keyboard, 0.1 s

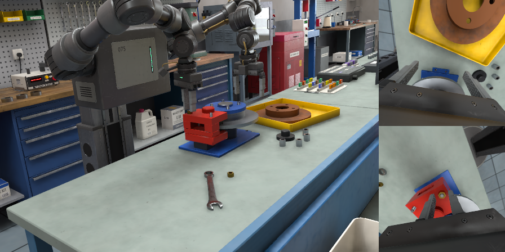R -21 307 1257, 0 100 0, -54 0 84, 32. L 217 317 1482, 0 100 0, 72 0 -69, 110. Base. Camera 459, -2 29 96, 100 7 0

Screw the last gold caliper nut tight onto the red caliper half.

R> d2 r9 s5 q1
